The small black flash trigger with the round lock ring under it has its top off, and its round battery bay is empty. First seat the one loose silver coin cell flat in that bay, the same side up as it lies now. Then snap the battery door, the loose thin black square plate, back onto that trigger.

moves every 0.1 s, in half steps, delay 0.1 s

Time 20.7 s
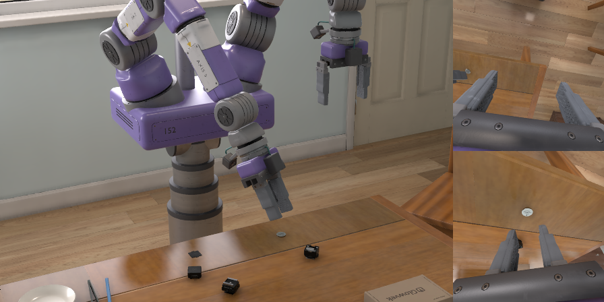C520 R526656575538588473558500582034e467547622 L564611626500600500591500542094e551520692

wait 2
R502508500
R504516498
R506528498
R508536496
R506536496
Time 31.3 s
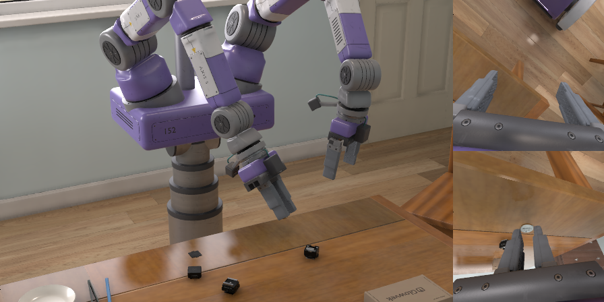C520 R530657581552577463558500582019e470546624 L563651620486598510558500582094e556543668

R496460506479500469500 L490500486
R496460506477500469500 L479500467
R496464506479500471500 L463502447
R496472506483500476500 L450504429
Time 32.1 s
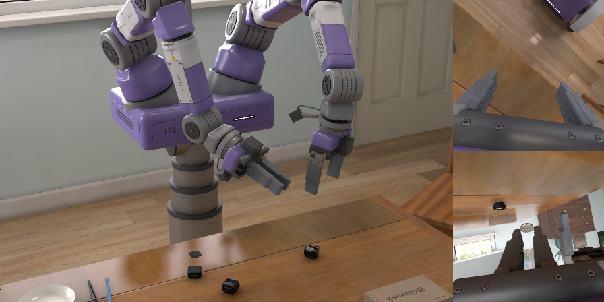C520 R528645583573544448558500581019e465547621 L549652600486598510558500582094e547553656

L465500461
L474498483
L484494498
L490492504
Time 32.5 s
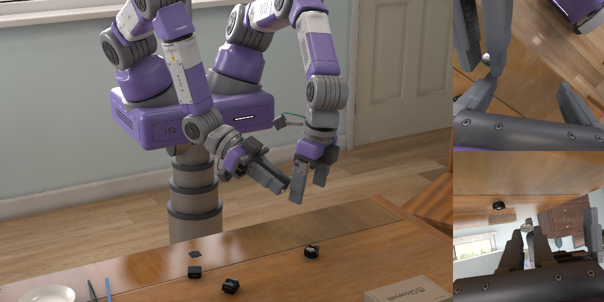C520 R528645583573544448558500581019e465547621 L541652591486598510558500582094e541559650

L492490504
L494488504
L494488506
L490492506
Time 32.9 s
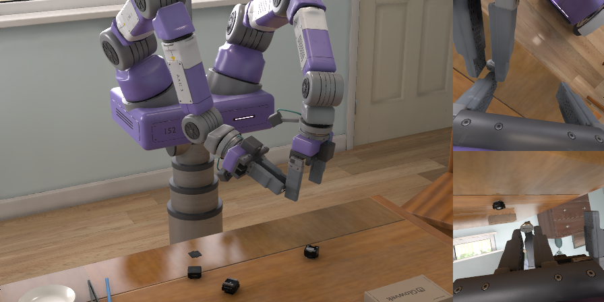C520 R528645583573544448558500581019e465547621 L539650591486599510558500582094e540556651

L492496506
L494498504
R502498498 L496498504
L496500502
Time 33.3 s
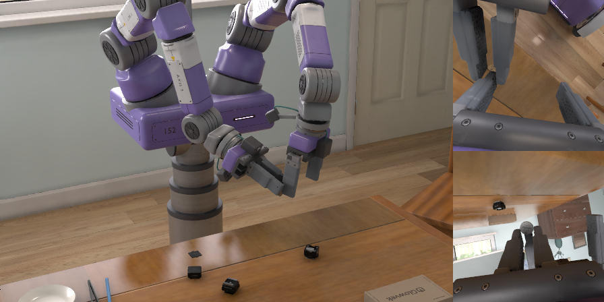C520 R528645583573544448558500581019e465547621 L537648592486598510558500582094e540554652

hold
hold
hold
L504500498
L510502494
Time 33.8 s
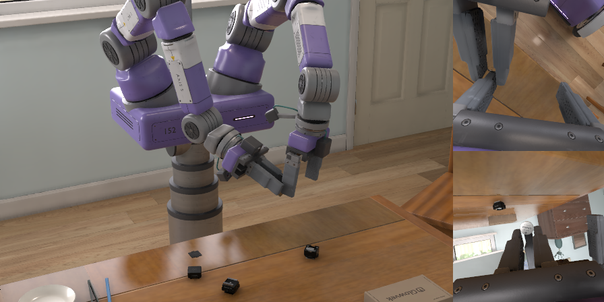C520 R528645583573544448558500582019e464547621 L537648592486598510558500582094e540554652

L520502486
L528502483
L532500495
L534496513
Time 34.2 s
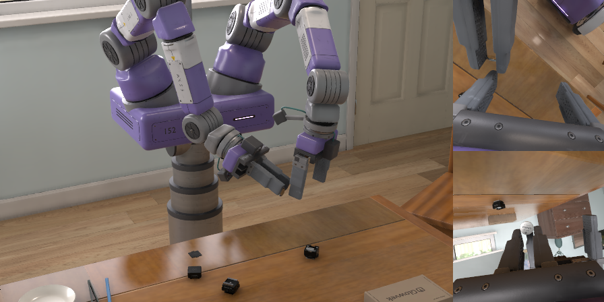C520 R529645583573544448558500582019e465547621 L542649590486598510558500582094e541558651

R500500500 L543492539
R502502494500498502500 L555490561
R509504476502494504500 L560486575498500498500
R517508454504488506500 L564482578498500496500
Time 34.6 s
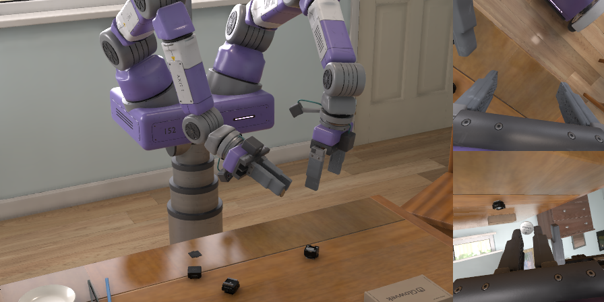C520 R529645582573545449557500582019e464547621 L552647600486599510558500582094e547552656

R526512433508482510500 L567470564494500490500
R530514421510480514500 L567460548490500484500
R524510431508484514500 L547466529490500486500
R515508448504488510500 L528478515494500490500
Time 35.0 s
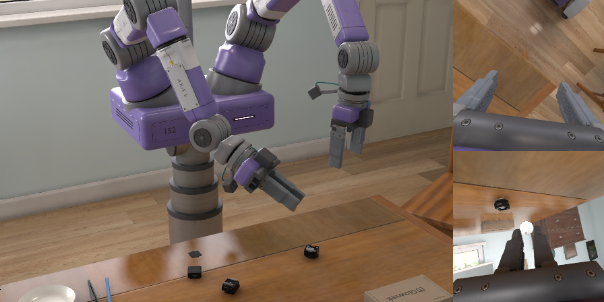C520 R535648566575555463545500589019e459554615 L567639613495600503558500582094e552537670

R515508456504490508500 L518484506496500492500
R515508458504490506500 L516486504496500494500
R513504458502490506500e494536486 L512490504498500496500
R513506458502492506500e534522501
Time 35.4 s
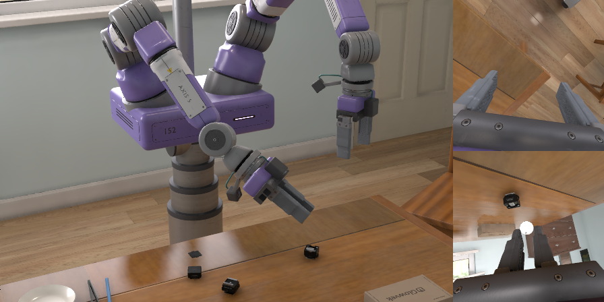C520 R538649557575559469539500592019e454561611 L570636614500600500558500582094e552534672

R513504472502494506500e542510507
R506502490502496504500
hold
hold
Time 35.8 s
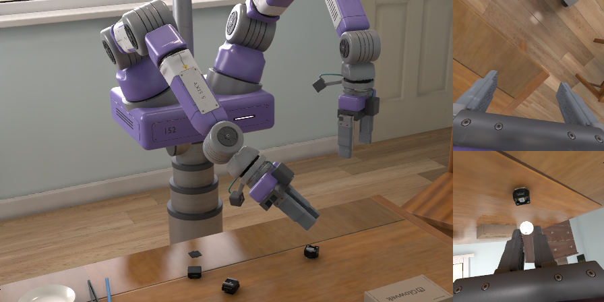C520 R540650552574562472535500594019e460564612 L570636614500600500558500582094e551534672

R500502500
R504508498
R508514496
R514526494500502500500
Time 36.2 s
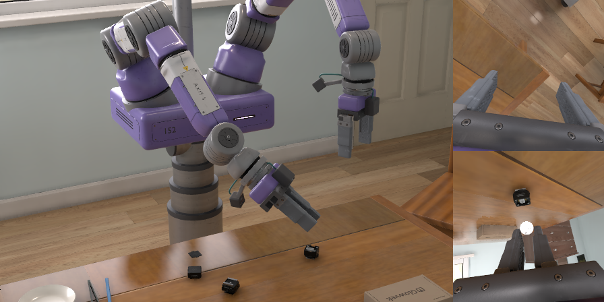C520 R541651552574562472535500594019e461566611 L570636614500600500558500582094e552534672

R518532490
R514530492
R510522494
R504512498 L500498500
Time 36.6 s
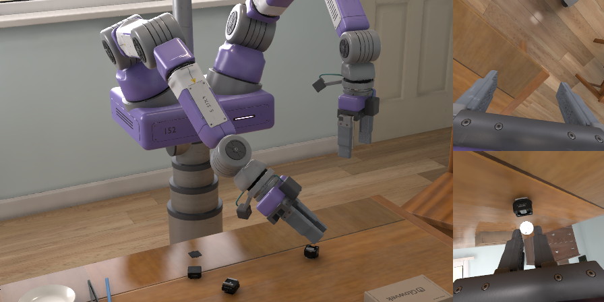C520 R544657550573562472536500593019e465572611 L570636614500600500558500582094e552534672

R502504500
R500502500
hold
hold
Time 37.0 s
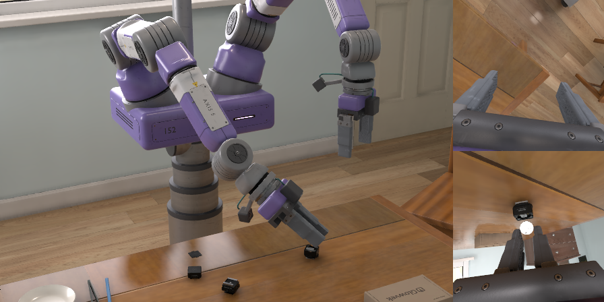C520 R544658550573562472536500593019e465573611 L571636614500600500558500582094e552534672

hold
R500502500
R500504500
R500506500
R500506500
R498506500
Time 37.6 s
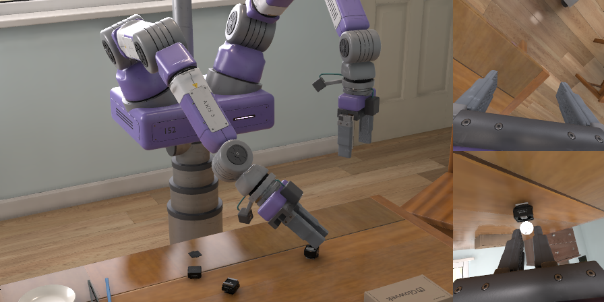C520 R544659550573562472536500593019e465574611 L571636614500600500558500582094e552534672

R498504500
hold
R498502500
hold
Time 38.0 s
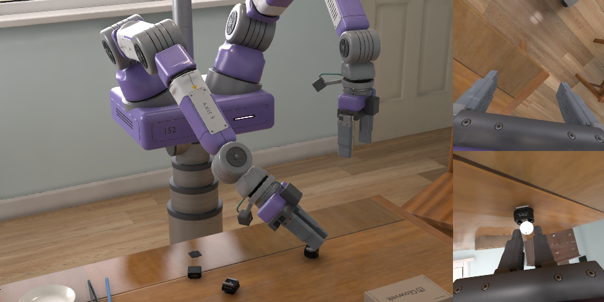C520 R544660550573562472536500593019e465574611 L570636614500600500558500582094e552534672

R496500502
R496496502
R496494502
R496496502
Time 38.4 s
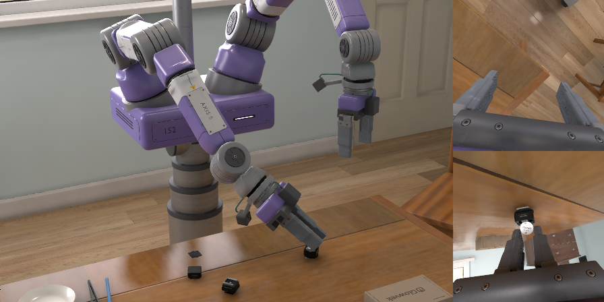C520 R543659550573562472536500593019e464574610 L570636614500600500558500582094e552534672

R494498502
R494498502
R496500502
R498500502
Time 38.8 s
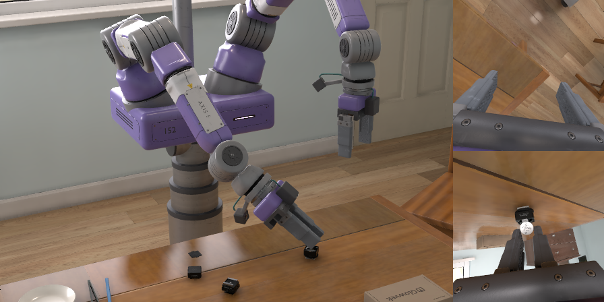C520 R542659551573562472536500593019e463573610 L570636614500600500558500582094e552534672

hold
hold
hold
hold
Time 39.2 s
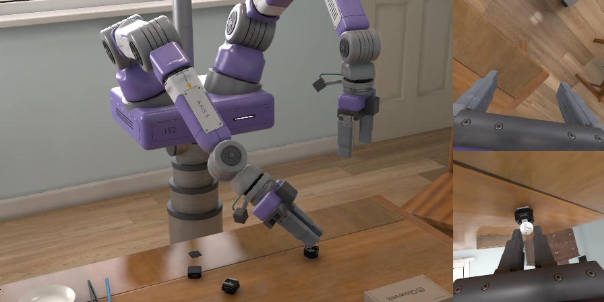C520 R542659551573562472536500593019e462573610 L570636614500600500558500582094e552534672

R498502500
R496504502
R496504502
R498504500
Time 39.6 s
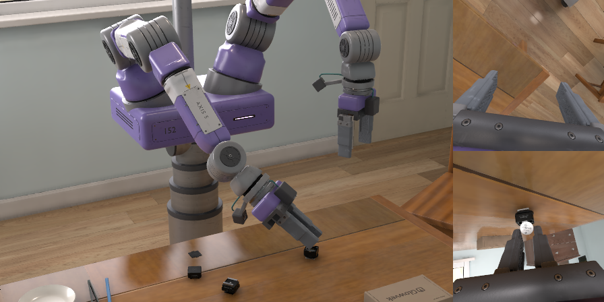C520 R541660551573562472536500593019e462573610 L570636614500600500558500582094e552534672

R500506500
R500506500500500498500
R502504500498500496500
R504504498498500494500
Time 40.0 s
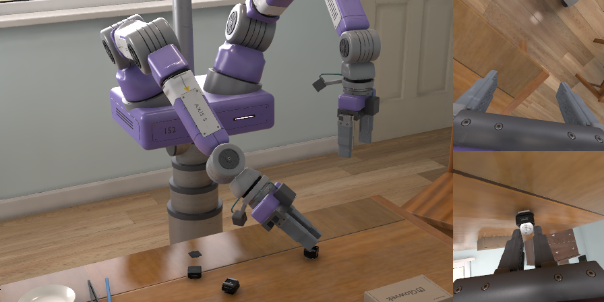C520 R541660551574561471536500593019e461574610 L571636614500600500558500582094e552534672

R504506498498500494500
R504506498498500494500
R502506500498500496500
hold
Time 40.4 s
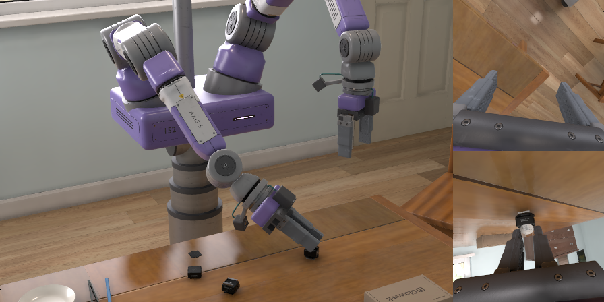C520 R542661551577557470536500593019e459577608 L570636614500600500558500582094e552534672

R500498502500500500500
R500496502500500502500
R502494500504500508500
R504498500508500516500
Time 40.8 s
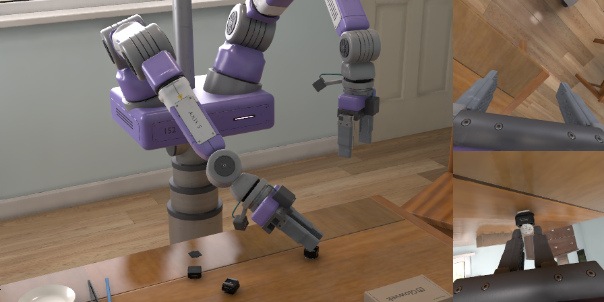C520 R542660551576557470536500593019e458576608 L570636614500600501558500582094e552534672

R504500500507500522500
R502502500509500524500
R502502498509500524500
R502504498509500524500
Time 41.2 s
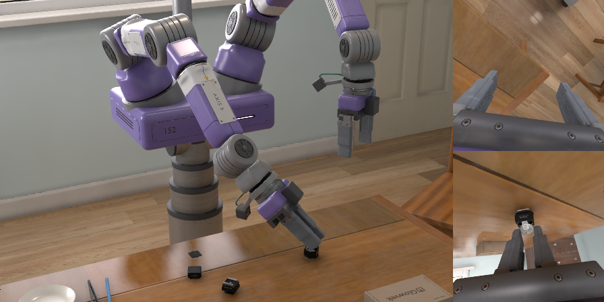C520 R542660551566571475536500593019e470571613 L570636614500600500558500582094e551534672

R502502500509502522500
R500502500510502520500
R500502500506500514500
R500502500502500508500
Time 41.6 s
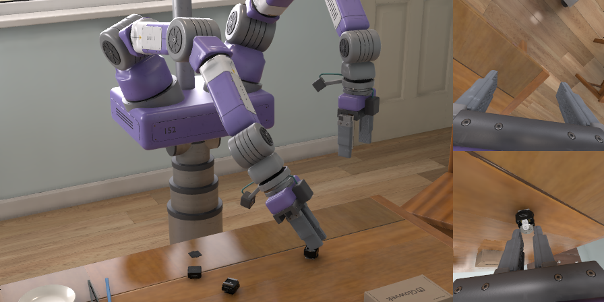C520 R543661551554582480536500593019e482573619 L571636614500600500558500582094e551534672

R500500500
hold
hold
hold
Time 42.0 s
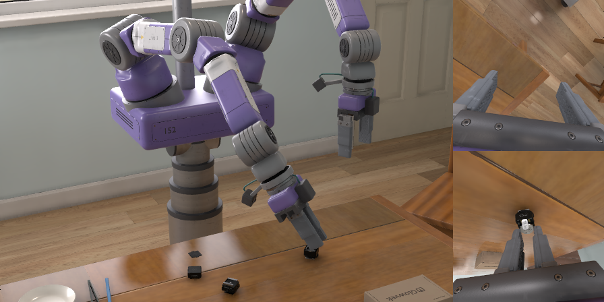C520 R543661551552583480536500593019e484574621 L571636614500600500558500582094e552534672

R500502500
R498504500
R498504500
R496504500
R496504502
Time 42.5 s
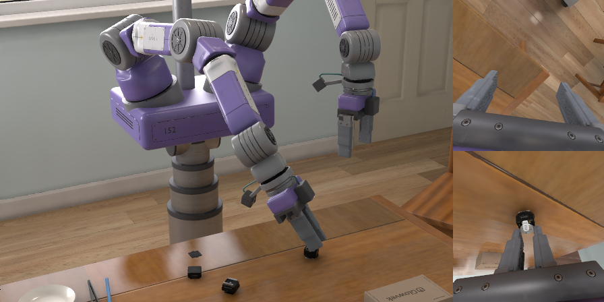C520 R542661551552583480536500593019e484574620 L570636614500600500558500582094e552534672

R496502502
hold
R498502500
R498504500
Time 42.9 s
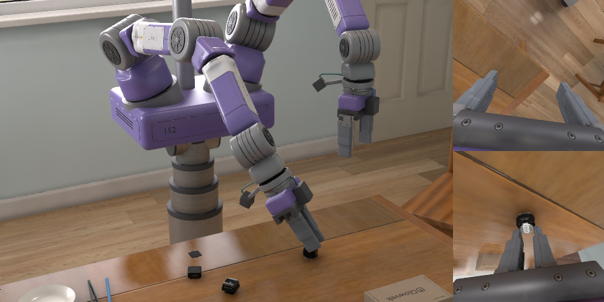C520 R542662551552583480536500593019e483574620 L570636614500600500558500582094e552534672

R500504500
R500506500
hold
hold
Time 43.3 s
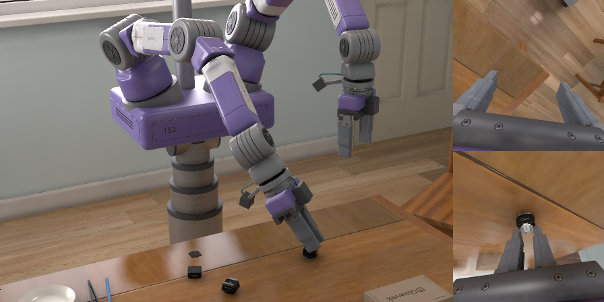C520 R542662551552583480536500593019e483574620 L570636614500600500558500582094e552534672

R500502500
R500500500
R500498500
R498498500
R498498500
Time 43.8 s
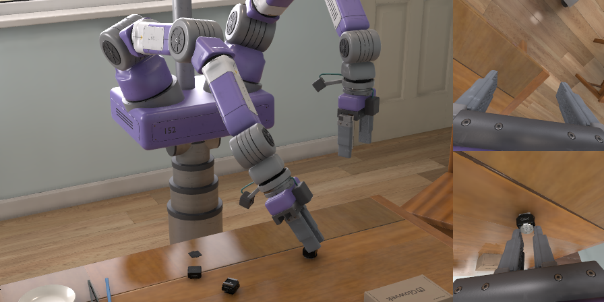C520 R542662551552583480536500593019e483574620 L570636614500600500558500582094e552534672

R498498502
hold
hold
hold
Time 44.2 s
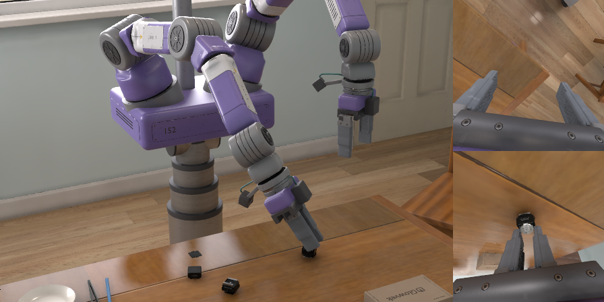C520 R541662551552583480536500593019e483573620 L571636614500600500558500582094e552534672

R500502500500500500490
R500504500500500500490
R500504500500500500490
R500502500500500500510
R500502500500500500509
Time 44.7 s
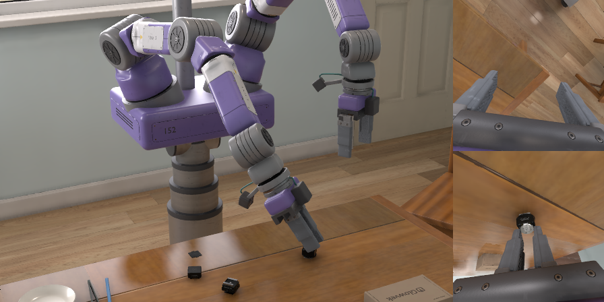C520 R541662551552583480536500593025e483573620 L570636614500600500558500582094e552534672

hold
hold
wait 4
R500496500
R500492500
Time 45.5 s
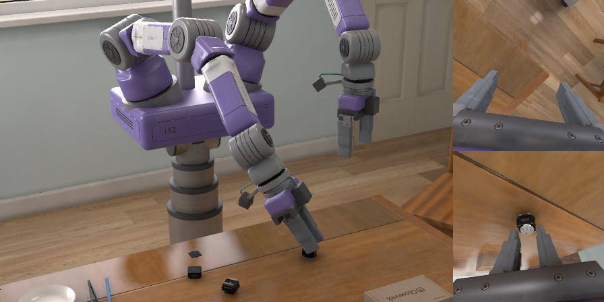C520 R541662551552583480536500593027e483574620 L570636614500600500558500582094e552534672

R500486500
R502484500
R504484498
R504488498500500500472
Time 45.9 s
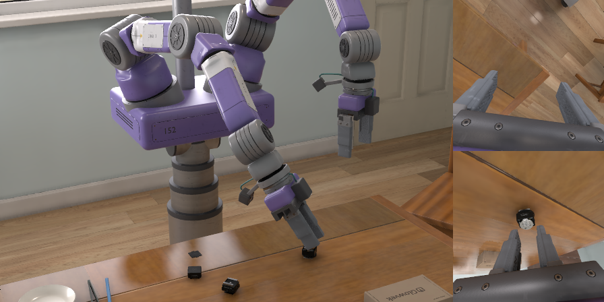C520 R541660551552583480536500593027e483572621 L570636614500600500558500582094e552534672

R502494498
R502496498
hold
hold
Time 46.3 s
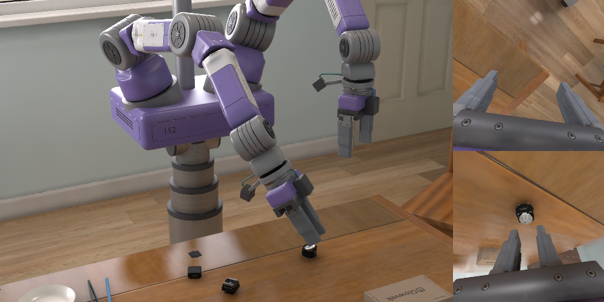C520 R542658551552583480536500593015e484571621 L570636614500600500558500582094e552534672

R500502500
hold
hold
hold
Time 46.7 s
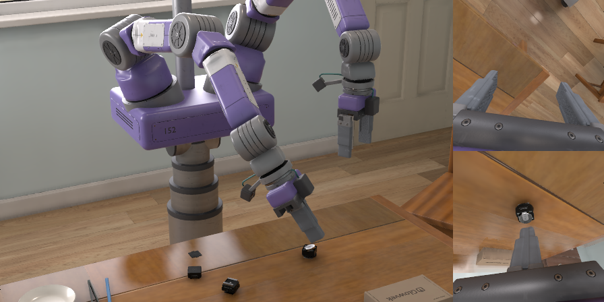C520 R542658551552583480536500593000e484571621 L571636614500600500558500582094e552534672

R502504500
R502510500
R500512500
R498512500
R498510500
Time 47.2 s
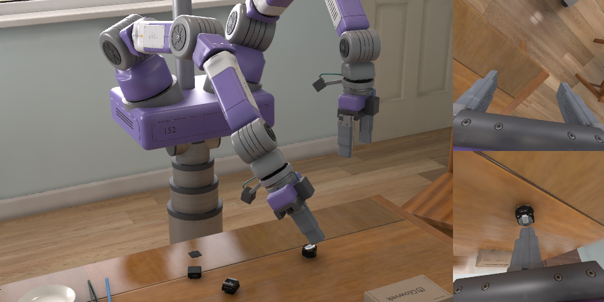C520 R542660551552583480536500593000e484573621 L571636614500600500558500582094e552534672

R498508502
R496506502
R496506500
R496508502
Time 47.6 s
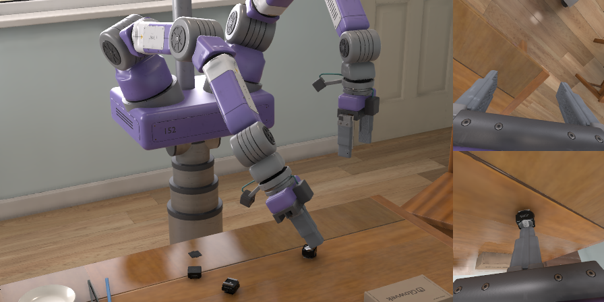C520 R542661551552583480536500593000e483573620 L571636614500600500558500582094e552534672

R496512502
R494514502
R492518504
R492520504
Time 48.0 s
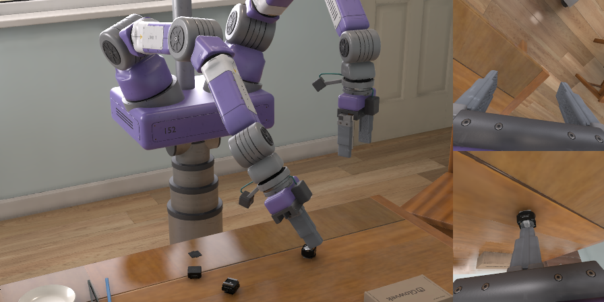C520 R541661551553582479536501593000e483573620 L570636615500600500558500582094e552534672

R492522506
hold
hold
hold
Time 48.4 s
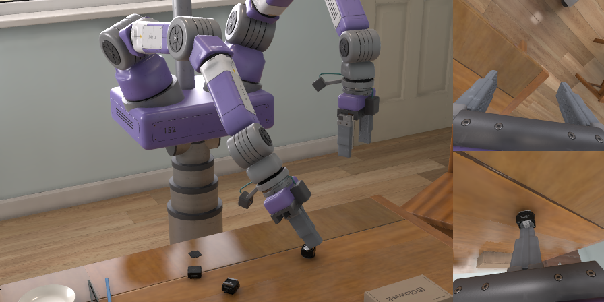C520 R541661551553582479536501593000e483573620 L570636615500600500558500582094e552534672

R492526504
R490528504
R488532506
R488536508504498504500
R486538508
hold
